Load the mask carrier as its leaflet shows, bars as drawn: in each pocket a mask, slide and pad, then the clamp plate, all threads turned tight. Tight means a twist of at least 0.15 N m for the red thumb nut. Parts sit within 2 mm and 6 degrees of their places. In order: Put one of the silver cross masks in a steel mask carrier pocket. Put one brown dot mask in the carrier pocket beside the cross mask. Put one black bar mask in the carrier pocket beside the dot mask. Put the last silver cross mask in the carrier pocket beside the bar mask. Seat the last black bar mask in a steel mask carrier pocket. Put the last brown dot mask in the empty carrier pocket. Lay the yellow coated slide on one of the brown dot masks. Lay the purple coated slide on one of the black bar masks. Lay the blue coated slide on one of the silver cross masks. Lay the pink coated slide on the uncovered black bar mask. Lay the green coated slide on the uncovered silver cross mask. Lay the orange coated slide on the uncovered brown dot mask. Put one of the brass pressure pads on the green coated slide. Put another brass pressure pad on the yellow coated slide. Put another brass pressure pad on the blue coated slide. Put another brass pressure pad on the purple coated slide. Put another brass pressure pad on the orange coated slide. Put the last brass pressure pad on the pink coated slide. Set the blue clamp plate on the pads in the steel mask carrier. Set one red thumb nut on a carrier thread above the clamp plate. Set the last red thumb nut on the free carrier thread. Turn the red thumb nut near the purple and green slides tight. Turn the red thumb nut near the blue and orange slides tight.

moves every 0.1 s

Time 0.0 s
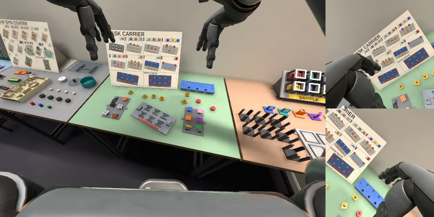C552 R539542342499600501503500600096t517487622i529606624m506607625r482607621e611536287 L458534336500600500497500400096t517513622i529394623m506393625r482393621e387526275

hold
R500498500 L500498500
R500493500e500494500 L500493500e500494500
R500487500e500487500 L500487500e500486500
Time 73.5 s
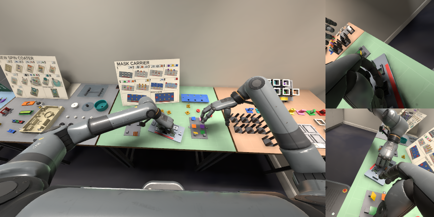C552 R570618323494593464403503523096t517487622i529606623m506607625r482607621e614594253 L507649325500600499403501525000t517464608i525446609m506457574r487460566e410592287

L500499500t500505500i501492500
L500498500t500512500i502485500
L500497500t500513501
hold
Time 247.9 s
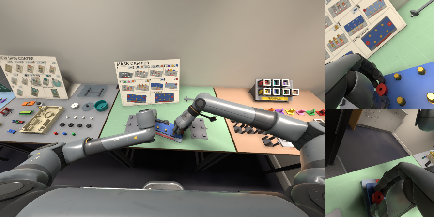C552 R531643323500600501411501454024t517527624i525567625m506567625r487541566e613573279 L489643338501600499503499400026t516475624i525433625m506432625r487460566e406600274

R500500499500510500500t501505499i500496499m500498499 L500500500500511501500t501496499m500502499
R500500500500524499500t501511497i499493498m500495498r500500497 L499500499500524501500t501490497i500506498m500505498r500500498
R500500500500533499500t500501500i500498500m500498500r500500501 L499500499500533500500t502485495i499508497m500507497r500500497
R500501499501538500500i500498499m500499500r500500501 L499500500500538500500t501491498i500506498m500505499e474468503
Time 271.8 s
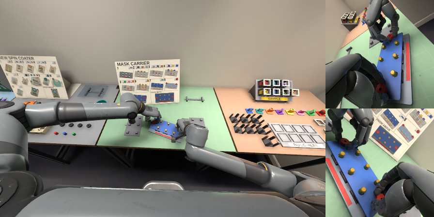C552 R529644322499600503490497599012t520534622i525558623m506567625r486543556e611599251 L489644337501600499402501478016t517469623i525437624m506437625r486457557e395562290

R504491501t500499500i500501500m500501500
R503490500t500499500i500501500m500502500
R501492500t499493500i501506500m500505500r500499502
R500494500t498489501i501512501m500508500r500499505
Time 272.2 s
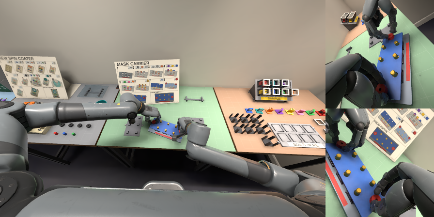C552 R530640323500600503490497599018t520531623i525561623m506570625r486543556e611599251 L489644338501600499402501478016t517470623i525437624m506437625r486457557e395562290

R499496500t498489501i501511501m500505500r500499505
Rt498493501i501508501m500501500r500499505
Rr500499505
Rr500499504
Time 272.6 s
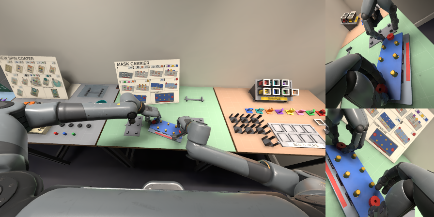C552 R529639323500600503490497599037t518520624i526573624m506574625r487541563e611598252 L489644338501600499402501478016t517469623i525437624m506437625r486457557e395562290

Rt499499500i500501500r500499504
hold
hold
R501500500500495500500
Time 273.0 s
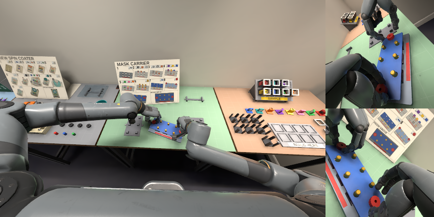C552 R529639323500600503490497599038t517520624i526574624m506574625r487540567e611598252 L489644338501600499402501478016t517469623i525437624m506437625r486457557e395562290

R501500500500490500500
R501500500500483500500
R501500500500476500500
R501500500500471500500e520467507
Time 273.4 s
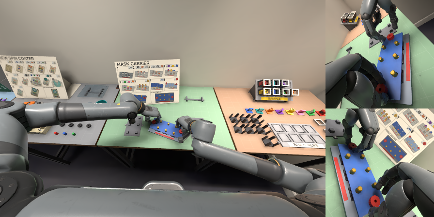C552 R530639323500600503466497594038t517520624i526574624m506574625r487540567e617591252 L489644338501600499402501478016t517469623i525437624m506437625r486457557e395562290

R501499501500469501500
R501500501500468501500
R501500500500467500500
R501500500500467500500
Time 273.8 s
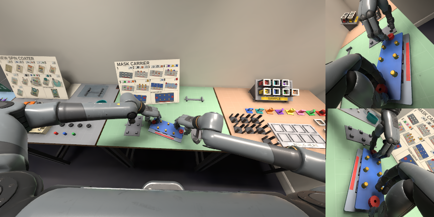C552 R530639323499600503425497566038t517520624i526574624m506574625r487540567e623576258 L489644338501600499402501478016t517469623i525437624m506437625r486457557e395562290

R501500501500468501500
R501500501500468500500
R502500501500468500500
R501500501499467500500
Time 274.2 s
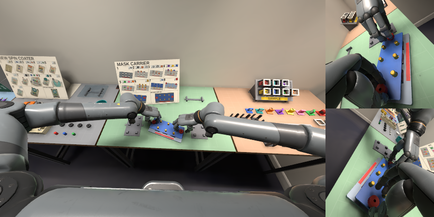C552 R531639323498600502403497524038t517520624i526574624m506574625r487540567e623563268 L489644338501600499402501478016t517469623i525437624m506437625r486457557e395562290

R501500501499467500500
R500499500499468500500
R500499500500469500500
R500500500500473500500
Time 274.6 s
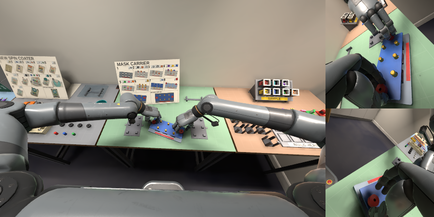C552 R531639323497600501403497476038t517520624i526574624m506574625r487540567e618564277 L489644338501600499402501478016t517469623i525437624m506437625r486457557e395562290

R500500500499479500500
R500500500500485499500
R500500500500490499500
R500500500500495500500
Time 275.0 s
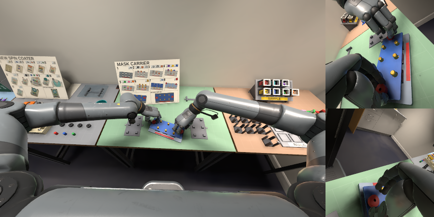C552 R531639323498600500412498452038t517520624i526574624m506574625r487540567e614566281 L489644338501600499402501478016t517469623i525437624m506437625r486457557e395562290

hold
hold
R500504500
R501508500
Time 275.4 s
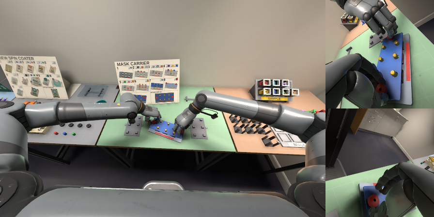C552 R531640323497600500413497451038t517520624i526574624m506574625r487540567e614566282 L489644338501600499402501478016t517469623i525437624m506437625r486457557e395562290

R501509500499499499500
R500508500t500503500i500498500m500497500
R500506500500500500500t500509500i499493500m500491500
R500504500t500513500i499489500m500488500
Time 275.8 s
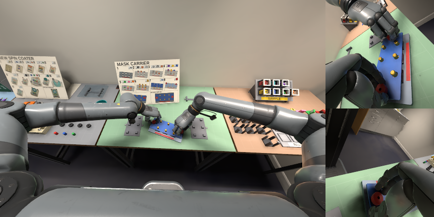C552 R531643323498600499413498451032t517522624i526571624m506571625r487540567e613568282 L489644337501600499402501478016t517469623i525437624m506437625r486457557e395562290

R500502500t500512500i499489500m500488500
Rt500504500i500496500m500499500
Rt501505498i500498499m500496498
Rt502518493i499493497m500491495r500500497
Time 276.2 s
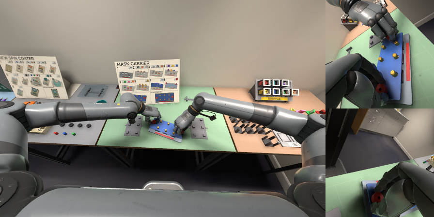C552 R531644324498600499413498451020t516529624i525565625m506565625r487540567e613568282 L489644338501600499402501478016t517469623i525437624m506437625r486457557e395562290

R501501500t503528488i499486495m500485493
Rt504530487i499484494m500483492r500500497
Rt504530488i499484495r500500497
Rr500500497
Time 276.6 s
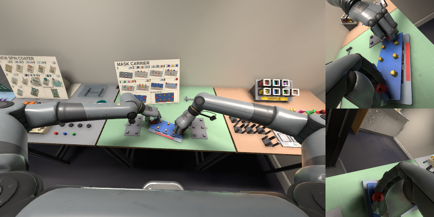C552 R531644323498600499413498451016t516532623i525564624m506564624r487540563e613568282 L489644338501600499402501478016t517469623i525437624m506437625r486457557e395562290

Rr500500497
Rt505530487r500500497
hold
R500500500500503500500r500501497
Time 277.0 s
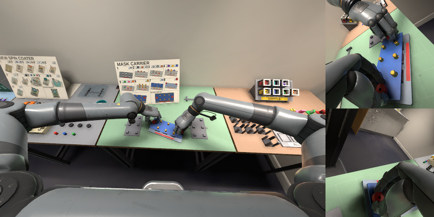C552 R531644323498600499413498451016t516532623i525564624m506564625r487540560e613568282 L489644338501600499402501478016t517469623i525437624m506437625r486457557e395562290

R500500500500506500500
R500500500500510500500
R500500500500513500500r500501499
R500500500500515500500
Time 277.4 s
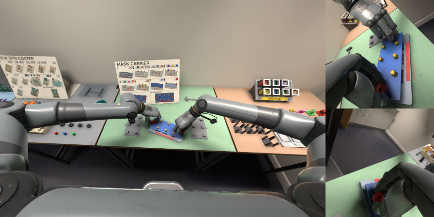C552 R531644323498600499406498466016t514532623i525564624m506564625r487542557e615568280 L489644338501600499402501478016t517469623i525437624m506437625r486457557e395562290

R500500500500515500500e508493492
R500500500500515500500t509530488r500501499
R500500501500515500500
R500500500500514500500
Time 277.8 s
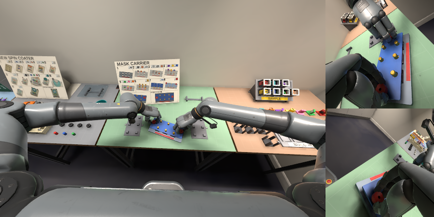C552 R531644323498600500401497485016t512532623i525564624m506563624r486543556e618565276 L489644338501600499402501478016t517469623i525437624m506437625r486457557e395562290

R500500499500513500500t511529488m500485494
R500500499500509500500 Li499515495m500514493
Rt511528489i499486495m500486494
hold
hold
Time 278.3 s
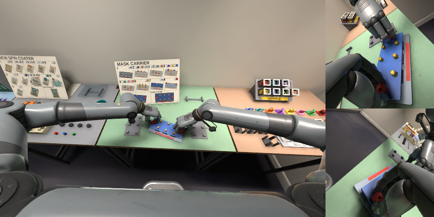C552 R531644323498600500400498497016t515531623i525564624m506564625r486543556e620564274 L489644338501600499402501478016t517469623i525437624m506437624r486457557e395562290

hold
R500500500500503500500
R500500500500507500500
R500500500500510500500
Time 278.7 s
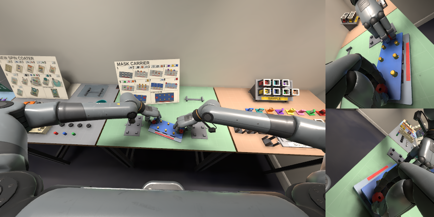C552 R531644323498600500400498503016t515531623i525563624m506564625r486543556e620564273 L489644338501600499402501478016t517469623i525437624m506437624r486457557e395562290

R500500500500511500500
R501500500500512500500
R500500500500511500500
R500500501500507500500
